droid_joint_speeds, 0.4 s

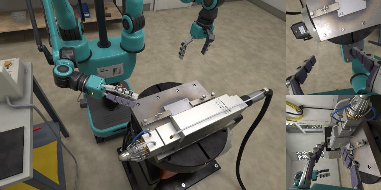R joints 8 23 147 79 62 -163, 592 -33 168, 58 80 -17, -26 -1 -96, 60. L joints 21 2 106 0 90 -21, 431 334 166, 0 0 -100, 0 -100 0, 116. Torso joints 62. Camera 928 -163 642, -56 29 -77, 38 92 7

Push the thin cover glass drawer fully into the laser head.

done
